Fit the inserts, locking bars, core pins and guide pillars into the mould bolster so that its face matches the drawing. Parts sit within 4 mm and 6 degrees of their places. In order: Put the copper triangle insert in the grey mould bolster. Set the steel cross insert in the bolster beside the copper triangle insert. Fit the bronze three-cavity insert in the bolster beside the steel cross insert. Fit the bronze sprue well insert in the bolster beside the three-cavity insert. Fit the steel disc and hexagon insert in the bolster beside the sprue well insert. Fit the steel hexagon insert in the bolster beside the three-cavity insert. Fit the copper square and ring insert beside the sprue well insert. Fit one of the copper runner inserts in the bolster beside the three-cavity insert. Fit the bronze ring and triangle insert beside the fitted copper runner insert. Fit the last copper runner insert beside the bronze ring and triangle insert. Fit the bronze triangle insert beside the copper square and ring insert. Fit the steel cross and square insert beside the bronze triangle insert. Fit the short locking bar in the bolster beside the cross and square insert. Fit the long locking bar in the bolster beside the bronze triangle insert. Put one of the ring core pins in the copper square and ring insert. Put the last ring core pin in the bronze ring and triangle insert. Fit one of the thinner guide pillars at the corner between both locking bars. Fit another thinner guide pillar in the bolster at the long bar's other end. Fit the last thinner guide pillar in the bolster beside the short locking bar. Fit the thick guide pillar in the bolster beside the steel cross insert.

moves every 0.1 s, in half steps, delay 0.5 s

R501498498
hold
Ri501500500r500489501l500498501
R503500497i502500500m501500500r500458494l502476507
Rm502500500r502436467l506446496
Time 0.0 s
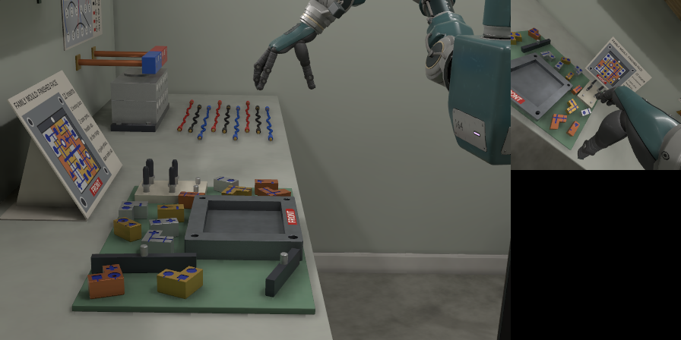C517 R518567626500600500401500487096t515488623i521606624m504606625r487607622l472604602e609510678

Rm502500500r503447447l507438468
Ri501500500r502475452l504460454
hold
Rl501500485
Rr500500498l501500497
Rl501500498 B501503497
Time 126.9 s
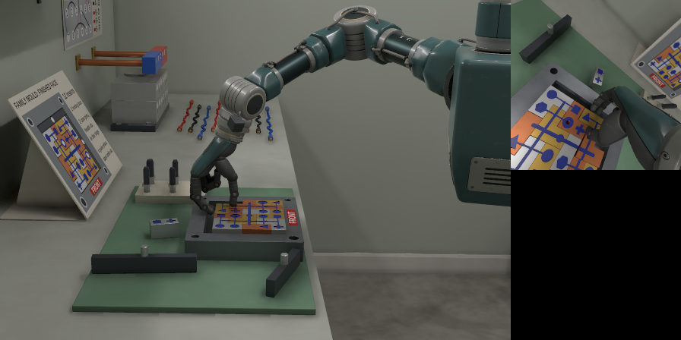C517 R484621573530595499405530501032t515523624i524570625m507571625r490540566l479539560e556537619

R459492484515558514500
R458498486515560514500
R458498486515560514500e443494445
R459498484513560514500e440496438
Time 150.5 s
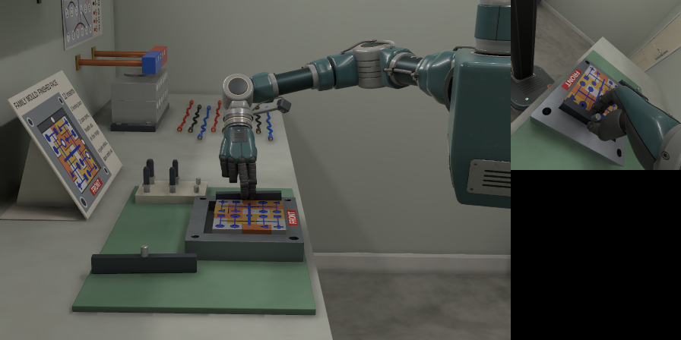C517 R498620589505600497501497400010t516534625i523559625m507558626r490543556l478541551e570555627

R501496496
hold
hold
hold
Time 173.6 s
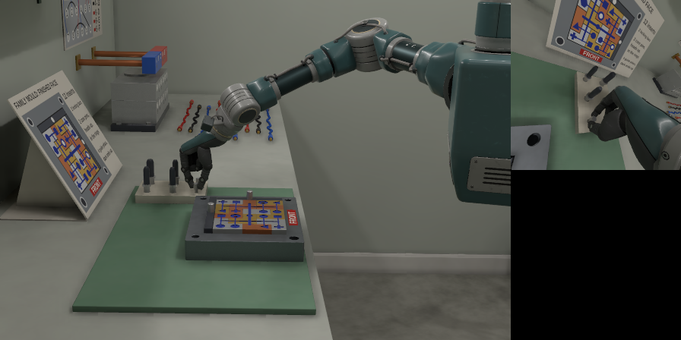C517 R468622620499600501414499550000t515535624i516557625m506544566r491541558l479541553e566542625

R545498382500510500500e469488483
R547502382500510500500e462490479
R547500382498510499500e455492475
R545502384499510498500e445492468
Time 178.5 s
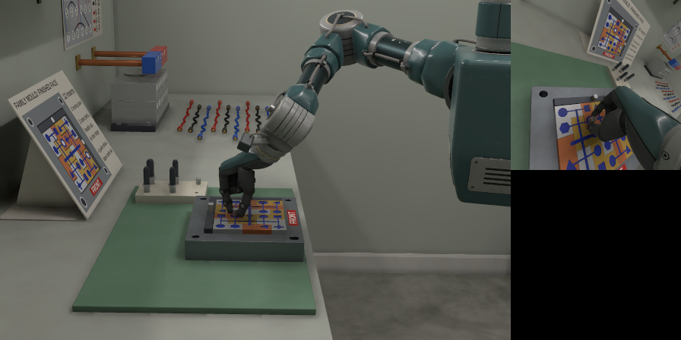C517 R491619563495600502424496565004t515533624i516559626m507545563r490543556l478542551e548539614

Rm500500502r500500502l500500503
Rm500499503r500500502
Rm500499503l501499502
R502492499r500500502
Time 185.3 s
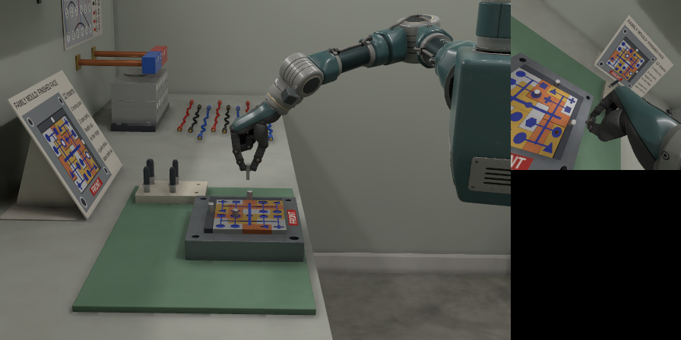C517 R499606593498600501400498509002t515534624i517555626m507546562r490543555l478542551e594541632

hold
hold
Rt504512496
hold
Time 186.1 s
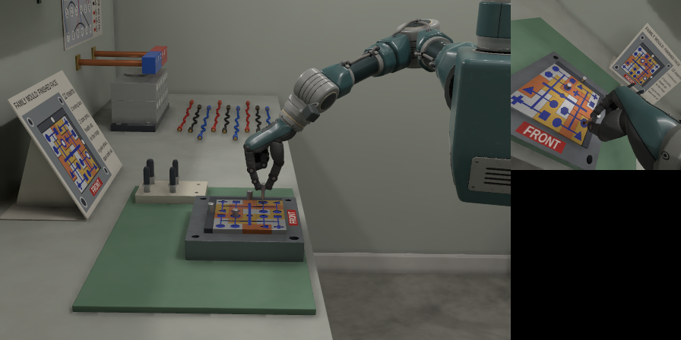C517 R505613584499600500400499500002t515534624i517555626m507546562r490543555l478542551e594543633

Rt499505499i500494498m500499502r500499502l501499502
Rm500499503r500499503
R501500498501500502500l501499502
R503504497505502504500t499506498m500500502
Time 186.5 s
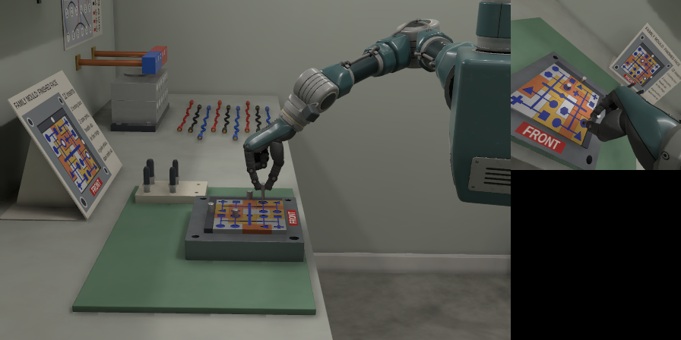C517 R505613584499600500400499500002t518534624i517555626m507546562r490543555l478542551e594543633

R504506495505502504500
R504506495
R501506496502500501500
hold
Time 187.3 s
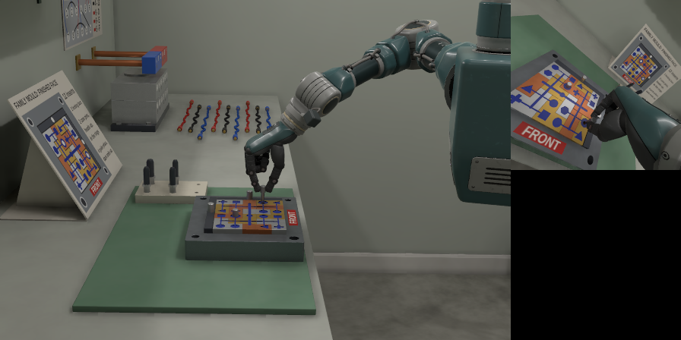C517 R505614584497600503400497501002t516533624i516556626m507544566r490542559l479541553e594544633

hold
R501498498
hold
hold
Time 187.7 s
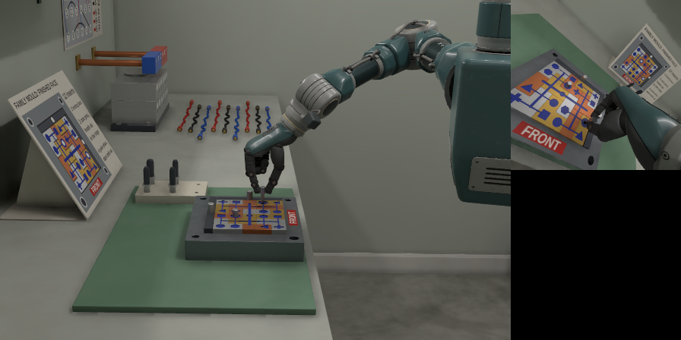C517 R505615584497600503400497501002t516533624i516556626m507544566r490542559l479541553e593544633

hold
R503494497t500506499i501494498
R503490497
R501488496498500501500
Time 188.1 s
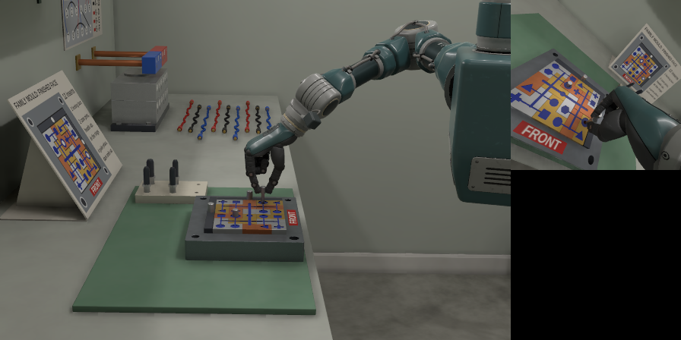C517 R505615584498600503400498501002t515533624i516556626m507545566r490542559l479541553e593544633

R500490494496500501500r500499501
R502494494
hold
hold
hold
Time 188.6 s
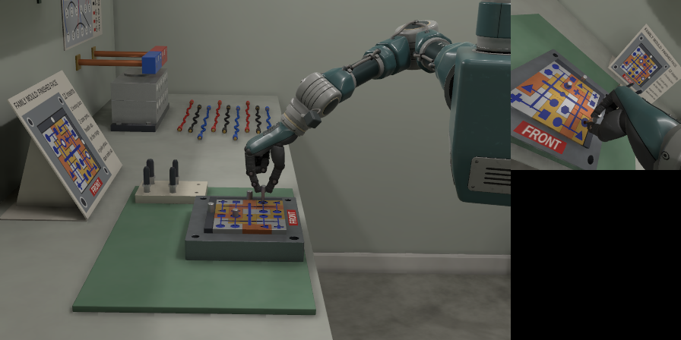C517 R505614584497600503400497501002t515533624i516556626m507545566r490542559l479541553e594544633

hold
hold
hold
hold
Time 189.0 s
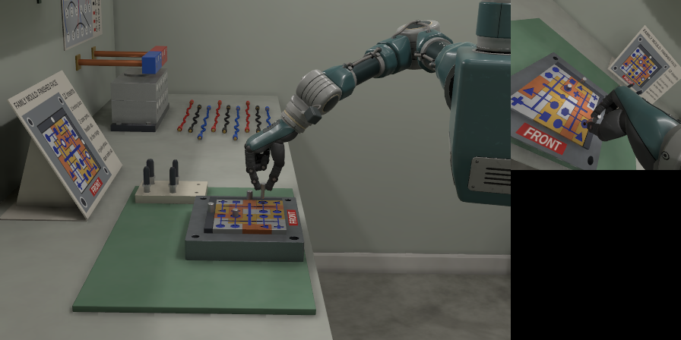C517 R505613584497600501400497501002t515533625i516556626m507545566r490541559l479541553e594544633

R503500497
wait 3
R501502498501500498500
R501506498500500494500
R499508498500500492500
R499506498
R501504496
R503504497
R502504499
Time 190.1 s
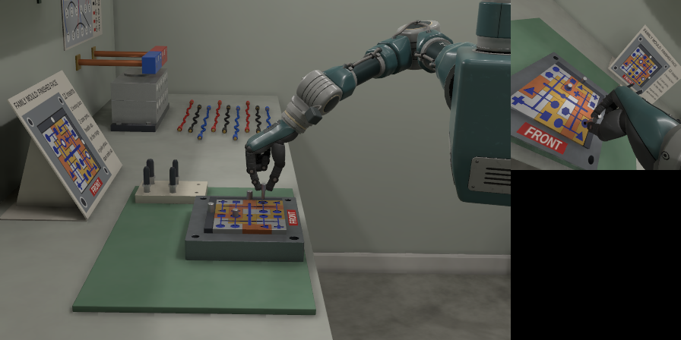C517 R505613584498600501400498501002t515533625i516556626m507545566r490541559l479541553e594544633

R501504498
R501504498
R501506496
R501508496
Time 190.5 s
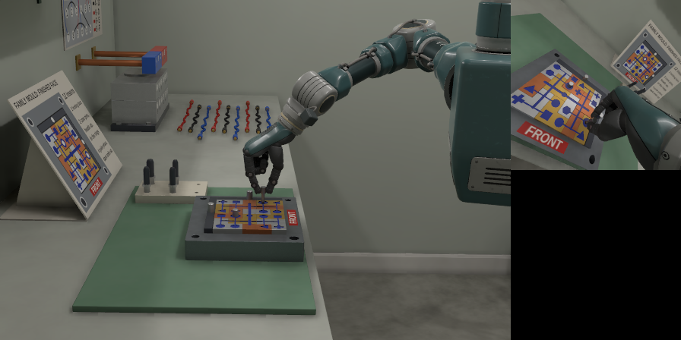C517 R505615584501600501400501501002t515533625i516556626m507545566r490541559l479541553e592543633

R503508497
R502510499
R502510499
R501510498
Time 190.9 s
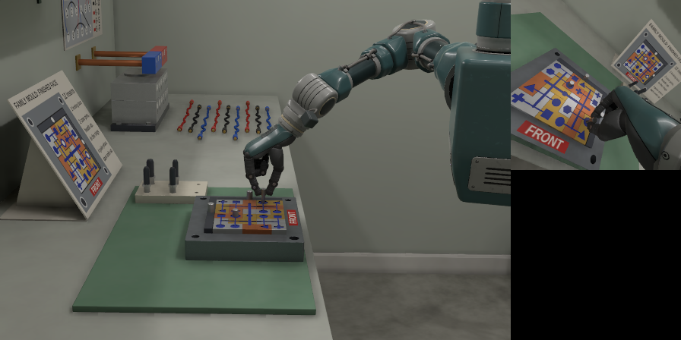C517 R505616584501600501400501501002t515533625i516556626m507545566r490541559l479541553e592544633

R501508496
R501506496
hold
R501498498t501508497i501493498
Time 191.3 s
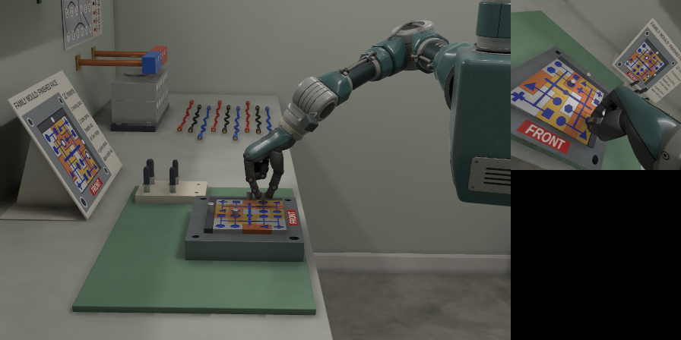C517 R505618584501600501400501501002t515533625i516556626m507545566r490541559l479541553e592544633

Rr500501499
hold
R503500497t500507498
hold
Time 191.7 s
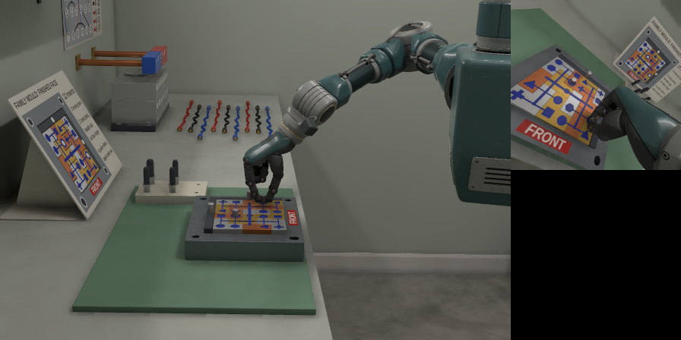C517 R505619584501600501400501501002t515533625i516556626m507545566r490541559l479541553e591545633

hold
Rt500503499i500496499
Rt501500500i500499500
Rt500499500i500501500
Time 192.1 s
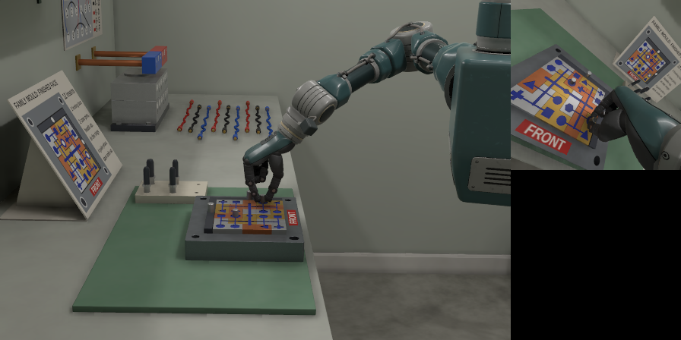C517 R505619584501600501400501501001t515534624i516556626m507545566r490542559l479540553e591545633

Rt500498500i500502500
Rt500498500i500502500
Rt500497500i500503500
Rt500492500i499512499m500500502r500500502l500500502
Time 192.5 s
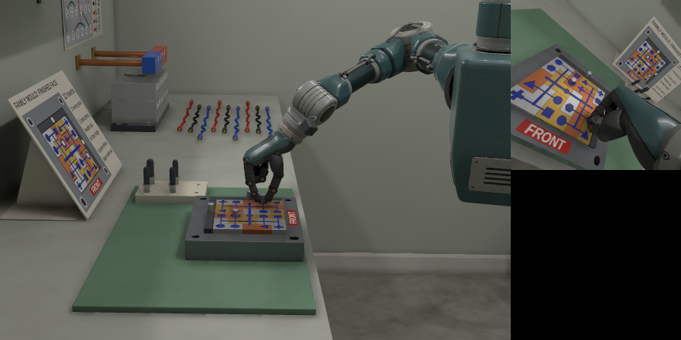C517 R505619584501600501400501501002t515534624i516557626m507545566r490542559l479541553e591545633

Ri499515498m500501503l500498503
Rt500496500i499515498m499501504l501498503
Ri500506499m499500502r500498504l501498503
R501498498i500498501m500499504l500500502
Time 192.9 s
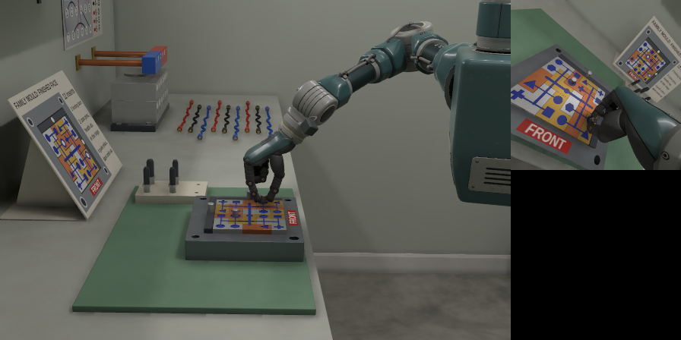C517 R505619584501600501400501501005t515532624i516558626m507545566r490542559l479541553e591545633

Rm500499504r500498503l500500502
R501486498i500496501m500499504r500500502
R501468496m500500502r500500502l500500501
R485456510m500500501l500501501
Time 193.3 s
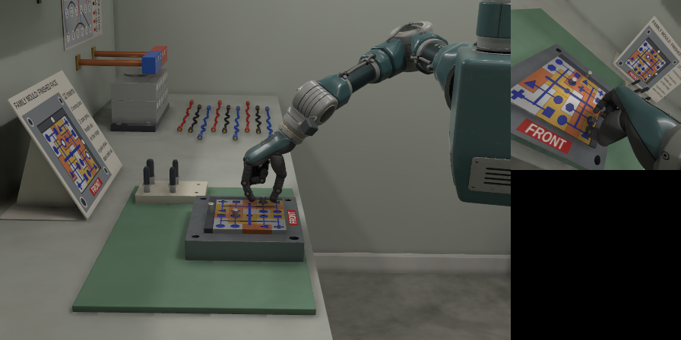C517 R505619584501600501400501501019t515525624i515571624m507545569r490542561l479539556e591545633

R455456533
R425466554
R410480564e458482493
R404494569499500502500e445480487
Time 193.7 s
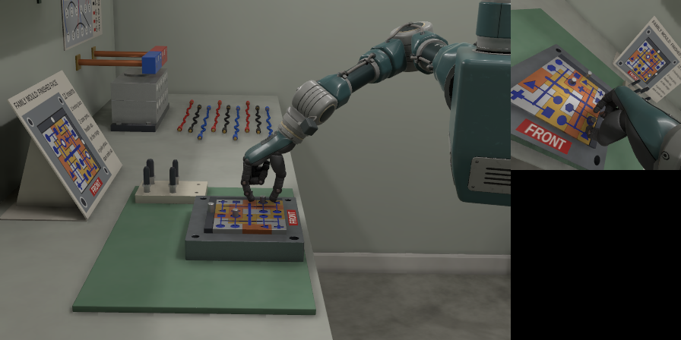C517 R505619584501600501400501501017t515525624i515570625m506544573r490540564l479538558e591545633

R404496571
R406496571
R406496569
R407502568501498502500
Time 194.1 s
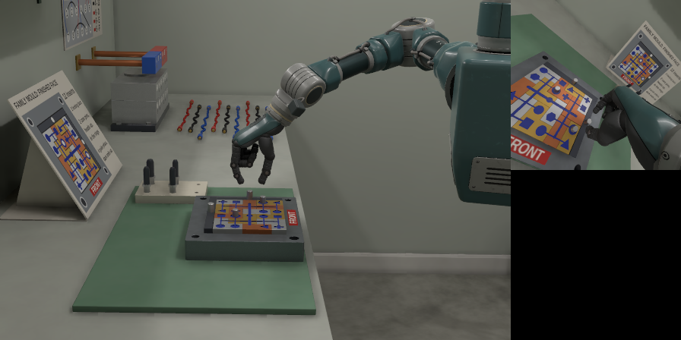C517 R495610592502600501400502501016t515525624i515569625m506544574r490540566l478539559e587541631

R410504564
R427510554499500504500e437520474
R451516536
R476516520
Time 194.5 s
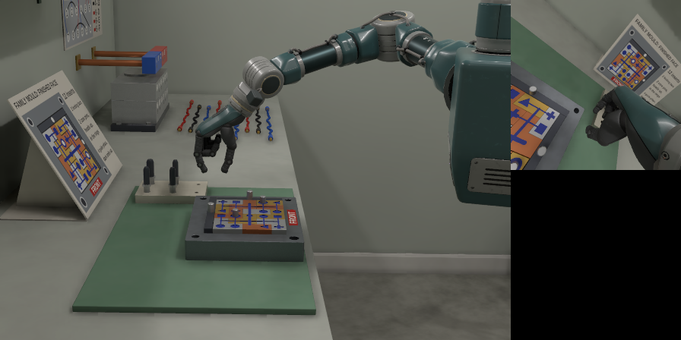C517 R477610605501600500400501501016t515525624i515569625m506544574r490540566l478539559e577539629

R492510506502500501500
hold
hold
hold
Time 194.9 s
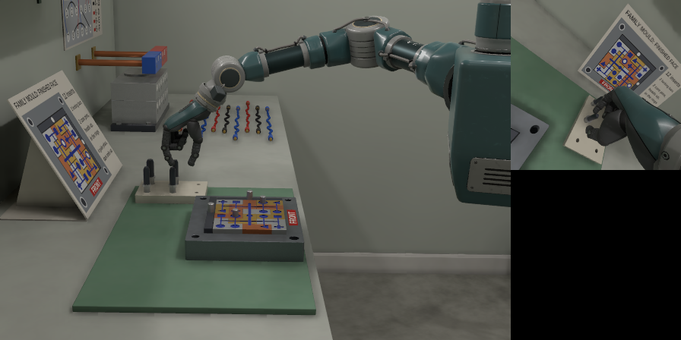C517 R459611618501600500400501500016t515525624i515569625m506544574r490540566l478539559e563542624

hold
R499518496t500504500i500495500
R498536493
R500532494t500504500i500495500
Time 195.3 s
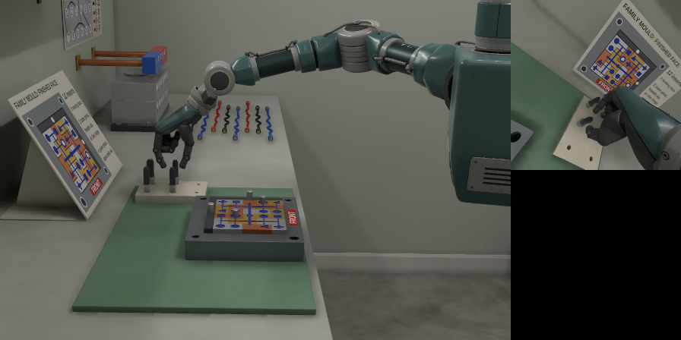C517 R455613621500600500400500500016t515525624i515569625m506544574r490540566l478539559e560544622

Rt500504500i500495500
Ri500495500
Rt499503500i500495500
Rt500504500i501495500
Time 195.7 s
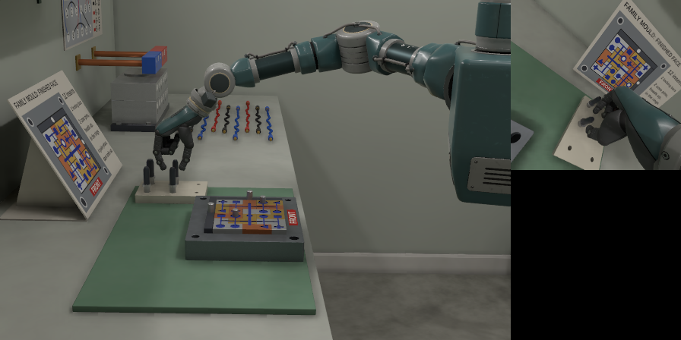C517 R455616621500600500400500500014t515527624i515567625m506544574r490540566l478539559e559545622

Ri501495500
Rt500500499i500498500
Rt500504499i500495498m500500499r500500499
Rt501509497i501491496m500500497r500500497l501500497
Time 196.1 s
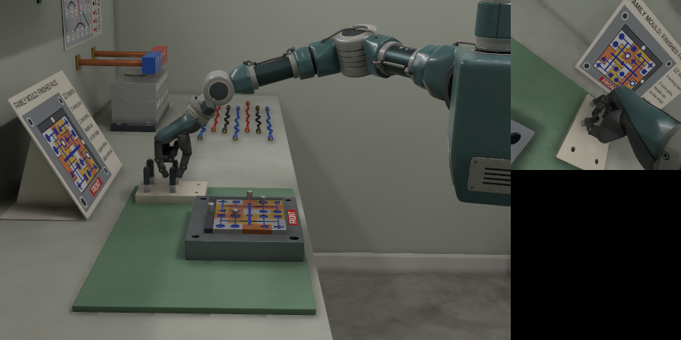C517 R455619620500600500400500500006t515531624i515560626m506544574r490540566l478539559e558547622

Rt501512497i502489496
Rm500500497r500500497
Rm500500497r500500497l501500498
Rm500500497r500500497l500500498
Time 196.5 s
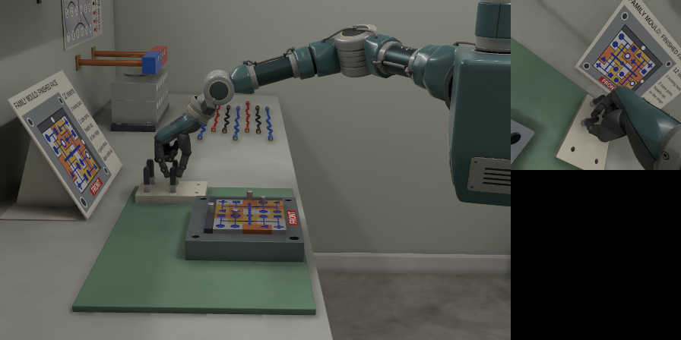C517 R455618620500600500400500500004t515532624i516558626m506544574r490540566l478539559e558547622

Rm500500497r500500497l500500498
Rm500500497r500500497l500500498
hold
Rm500500497r500501498l500501498
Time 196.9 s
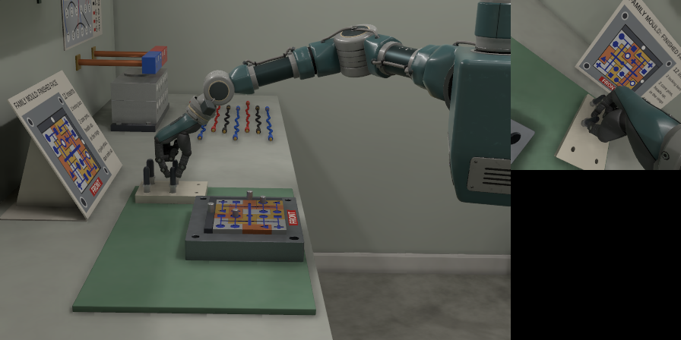C517 R455619620500600500400500500002t515533624i516557625m506544571r490540563l479539556e558547622

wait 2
R501476498m500500497r499501499l500501499
R504454495
R515434477
R531432457m500501499r500501499l500501499
R547446434e540456513
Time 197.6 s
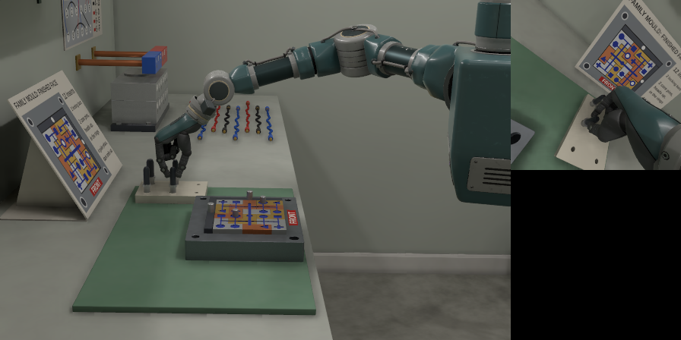C517 R455619620500600500400500500003t515533624i516557625m506544565r491541558l479540552e558547622

R560472419
R566494412
R561504415
R547510434
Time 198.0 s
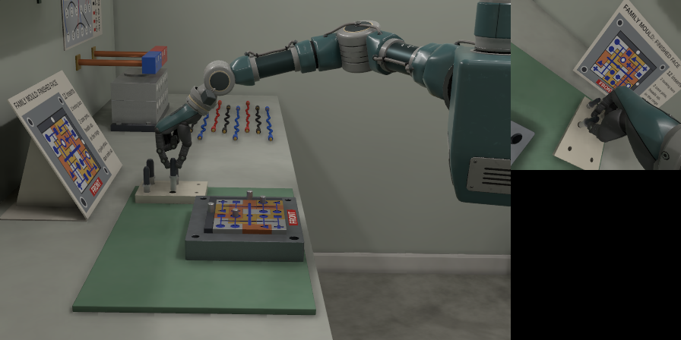C517 R456609618500600500400500500003t515533624i516557625m507544563r490541557l478541552e562541623

R531514457
R515510477500500500500
hold
R503500497
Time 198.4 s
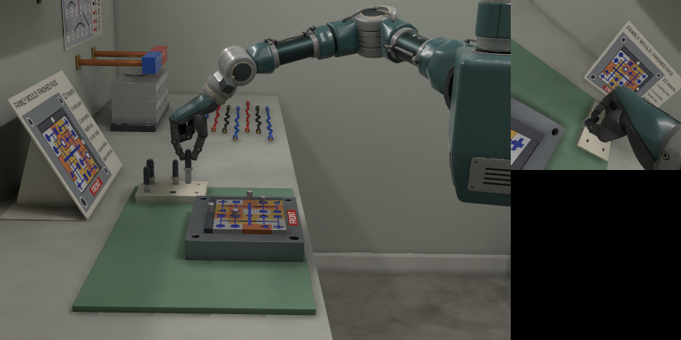C517 R466604605499600500400499500003t515533624i516557625m507545562r490542556l478542551e569536625

hold
hold
hold
R501500498
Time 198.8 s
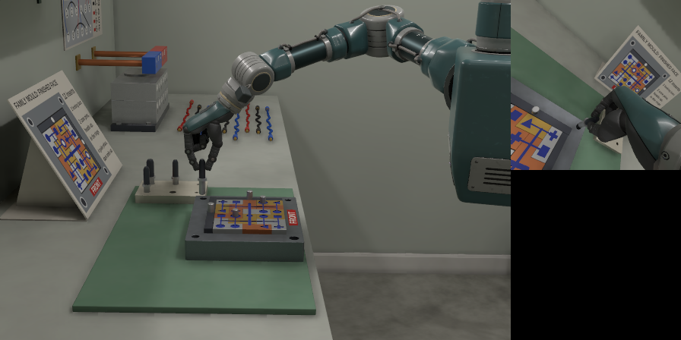C517 R473606595499600500400499500003t515533624i516557625m507545562r490542556l478542551e572536627

R502504499t502511497r500501499
R504508501
R504510501
R502510499
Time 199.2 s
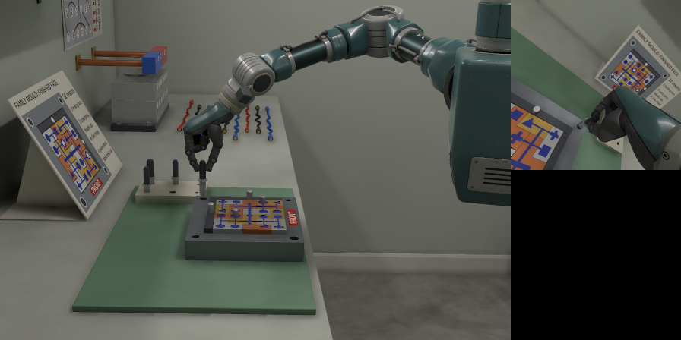C517 R473607595499600500400499500003t515533624i516557625m507545562r490542556l478542551e572536627

R502510499
R501510496
R501510498
R501510496
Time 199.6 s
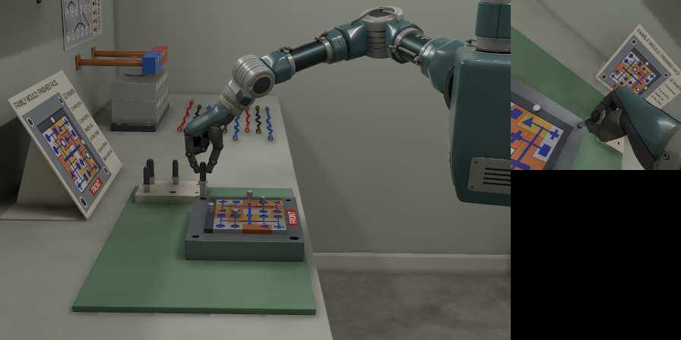C517 R473608595499600500400499500003t515533624i516557625m507545562r490543556l478542551e572537627

R502510499
R503510497e496500499
R502510499e496500499
R501510496e496502499
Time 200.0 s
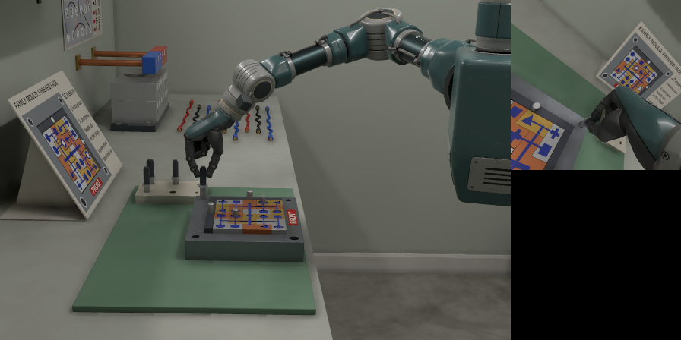C517 R473610596499600500400499500003t515533624i516557625m507545562r490543556l478542551e572538627

R501512496
R501510498
R501510498
R502510499
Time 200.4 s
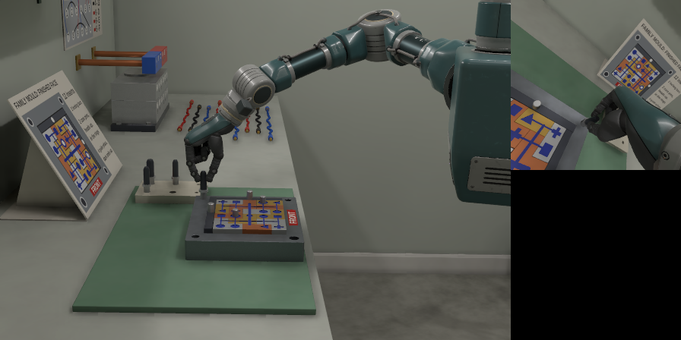C517 R473613596499600500400499500003t515533624i516557625m507545562r490543556l478542551e571539627

R503508497
hold
hold
hold
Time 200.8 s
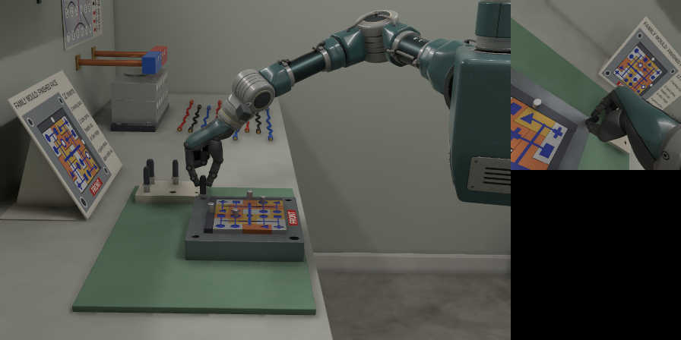C517 R473616596499600500400499500003t515533624i516557625m507545562r490543556l478542551e570539627

R501500498
hold
hold
hold
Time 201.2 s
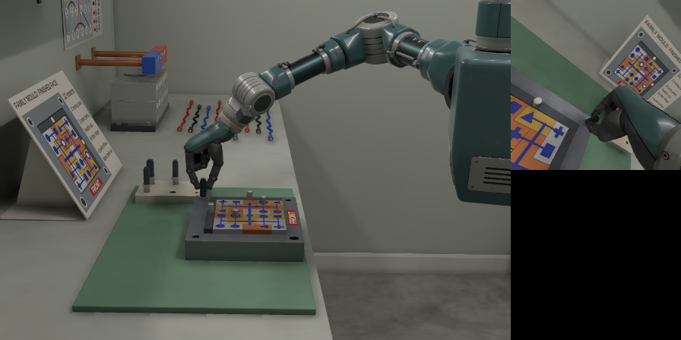C517 R473617596499600500400499500003t516533624i516557625m507545562r490543556l478542551e570540627

Rt501505498i501495498
Rt500499500i500499500
Ri500501500
Rt500499500i500502500
Rt500498500i500502500
Rt500497500i499503500
Rt500492500i499509500m500499504r500499504l501498502
Rt500494500m500500505r500499503l500499503
Rt500497500m500497506r500498507l501498505
Rm500499506r500499504l500499503
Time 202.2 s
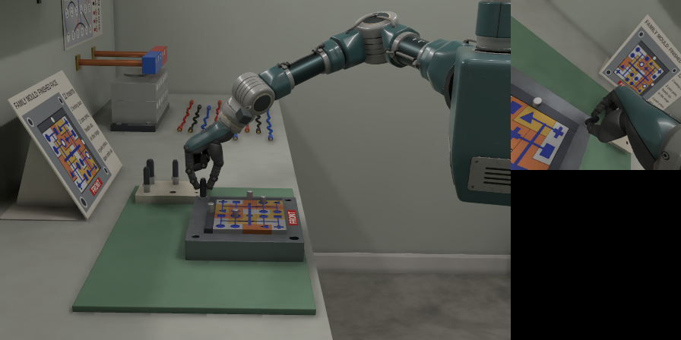C517 R473617596499600500400499500006t516532624i516558626m507545562r490543556l478542551e570540626

Rm500501504l501498503
Rm500501504r500500502l501499503
R501488496
R501472496m500499503r500500502l500500502
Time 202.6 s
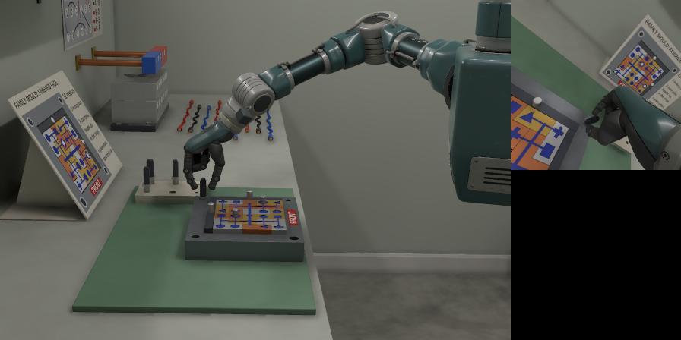C517 R473617596499600500400499500016t515525624i515567626m507545566r490542559l478541553e570540627

R490454506r500500502
R471448523l500500501
R445456541r500500502l500500501
R424476556501500498500e449494475
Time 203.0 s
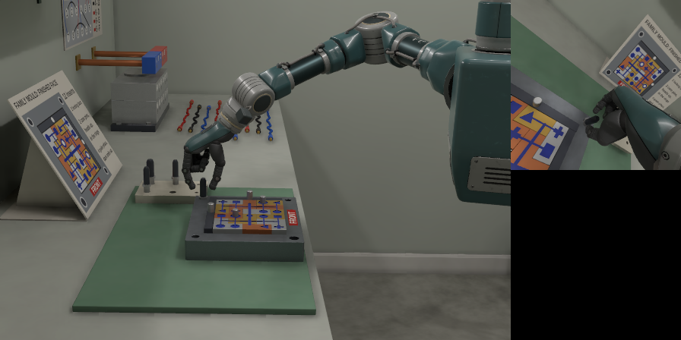C517 R473617596499600500400499500016t515525624i515568626m507544571r490541562l479539557e570540627

R412492565
R407496568
R414504563
R421514559
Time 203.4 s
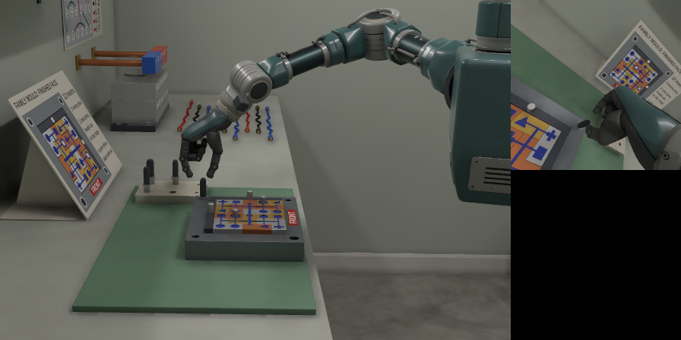C517 R471609598499600500400499500016t515525624i515568626m507543574r490541565l479539559e570538626

R440526546
R463534527
R487530511
hold
